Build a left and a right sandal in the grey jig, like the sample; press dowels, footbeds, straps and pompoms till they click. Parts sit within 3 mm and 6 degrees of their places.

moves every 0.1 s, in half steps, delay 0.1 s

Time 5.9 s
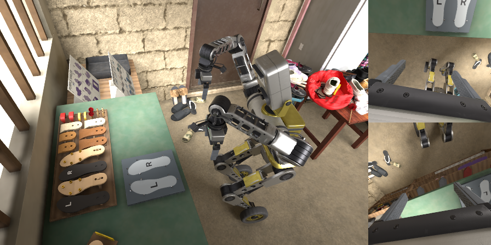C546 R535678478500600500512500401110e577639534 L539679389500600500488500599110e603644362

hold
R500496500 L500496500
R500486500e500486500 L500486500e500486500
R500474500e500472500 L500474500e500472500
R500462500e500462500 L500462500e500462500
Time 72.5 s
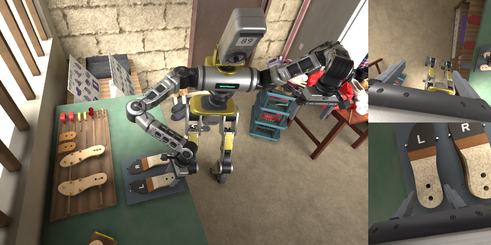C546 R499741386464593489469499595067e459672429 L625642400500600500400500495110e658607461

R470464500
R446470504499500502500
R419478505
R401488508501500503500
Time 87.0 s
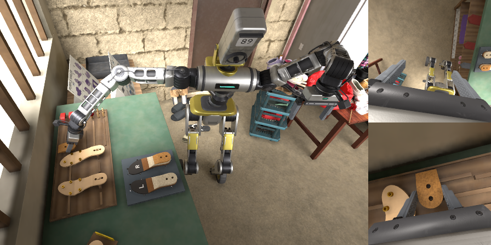C546 R363745430456589486470500595057e433665484 L625642400500600500400500495110e657607461

R536456469
R558462453e502502514 Le500498500
R573474446
R580486440
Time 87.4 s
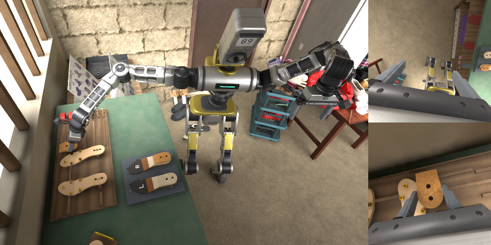C546 R371736424456589486470500595057e433664489 L625642400500600500400500495110e657607461

R584494442500500500500
R586494443
R588496447
R589498449
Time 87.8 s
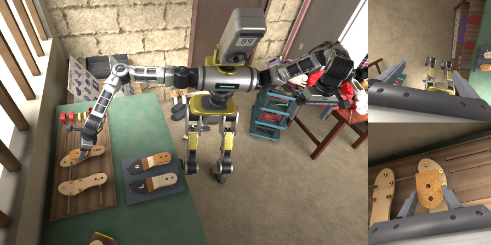C546 R390734411455588486470500595057e433664485 L625642400500600500400500495110e657607461

R590498452
R593496456
R595498459
R594498461
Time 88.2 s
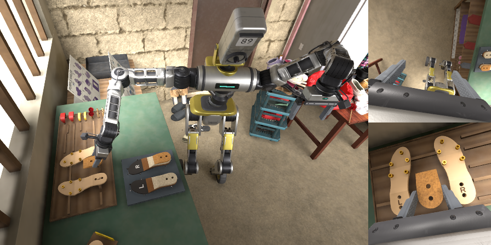C546 R410733400455588486470500595057e434665478 L625642400500600500400500495110e657607461

R595496464
R597496469
R598496472e512500446
R599498475e516496439
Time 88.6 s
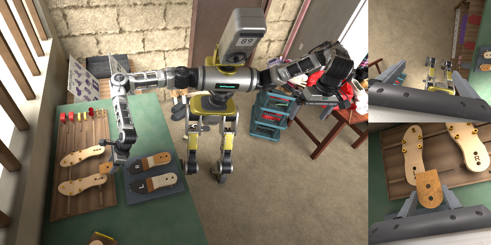C546 R432732393455588486470500595057e435666467 L625642400500600500400500495110e657607461

R600498477
R600496480
R603496484
R603496488
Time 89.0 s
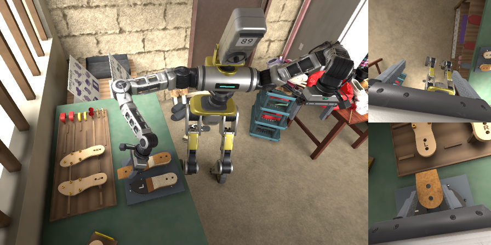C546 R454731388455588486470500595057e440666454 L625642400500600500400500495110e657607461

R602496490
R600498493e541502438
R601500496e549500435
R599504500
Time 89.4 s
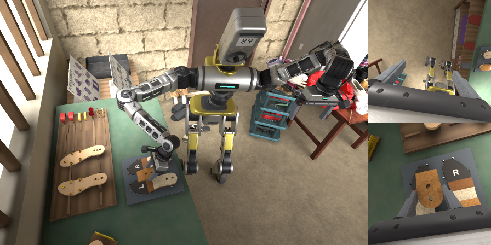C546 R477731386455588486470500595057e448667440 L625642400500600500400500495110e657607461

R592512500
R567520501
R539524502500498500500
R517518502
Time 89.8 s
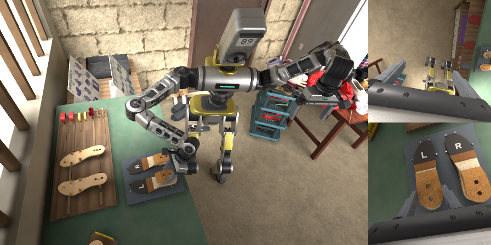C546 R497733386455588486470500595057e460670428 L625642400500600500400500495110e657607461

hold
hold
hold
hold
R500506500
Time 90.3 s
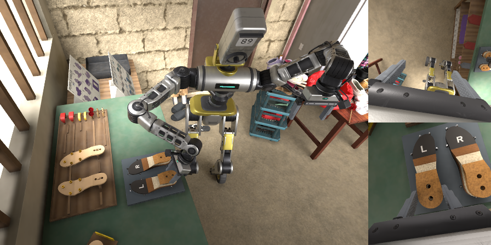C546 R499735386455588486469500595057e461671427 L625642400500600500400500495110e657607461

R500514500499502502500
R500516500
R500514500
R500508500
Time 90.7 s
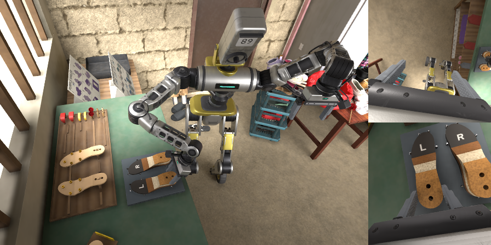C546 R499738386454588486470500595057e462672427 L625642400500600500400500495110e657607461

hold
hold
R500502500500500500510
hold
hold
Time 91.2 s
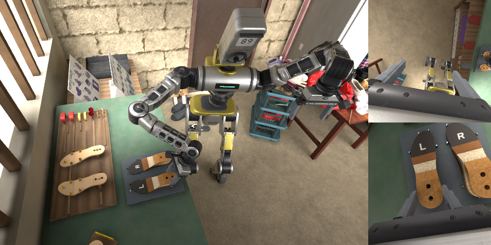C546 R499738386454588486470500595057e462673427 L625642400500600500400500495110e657607461

hold
R500492500
R500478500
R488466501
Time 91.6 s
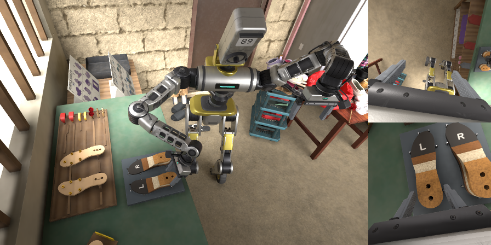C546 R499737386454588486470500595067e462673427 L625642400500600500400500495110e657607461

R470462502501500498500
R443468506503500495500
R415478512502500492500
R400488516502500492500e433482578
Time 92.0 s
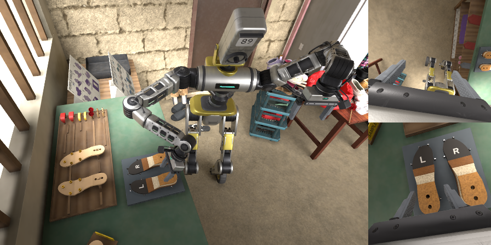C546 R490730387457589487470500595067e456669432 L625642400500600500400500495110e657607461

R397494521502500492500e438484585
R398498528505500491500e445488589
R400500532505500491500
R402502537502500492500
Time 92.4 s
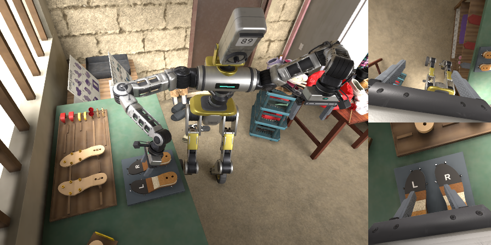C546 R466729392463592489470500595067e442666450 L625642400500600500400500495110e657607461

R403502544502500492500
R404502550503500490500
R409502554503500490500
R413502559503500490500
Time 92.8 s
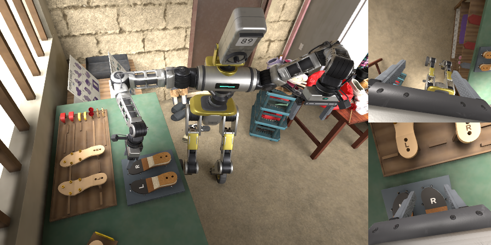C546 R445729402470595490470500595067e435665471 L625642400500600500400500495110e657607461

R417502565503500490500
R422500572505500491500
R426500577505500491500e504498579
R432502580503500490500e510502577
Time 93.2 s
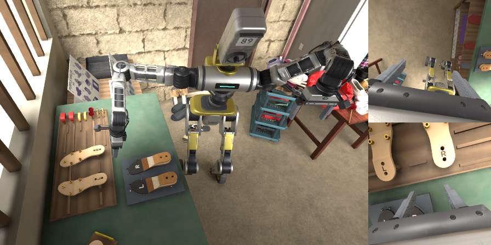C546 R427729417477597493470500595067e433664490 L625642400500600500400500495110e657607461

R434502583502500492500e513500574
R441500589502500492500e520500571
R445502593503500490500e521500567
R450502596505500491500e522500561
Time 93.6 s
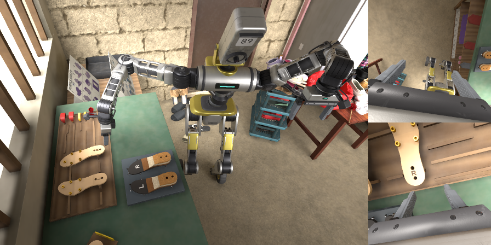C546 R412730436485599495470501595067e437664507 L625642400500600500400500495110e657607461

R455500596504500493500e524500558
R458500598504500493500e525500556
R461502601503500490500e526498550
R467502602503500490500e526500545
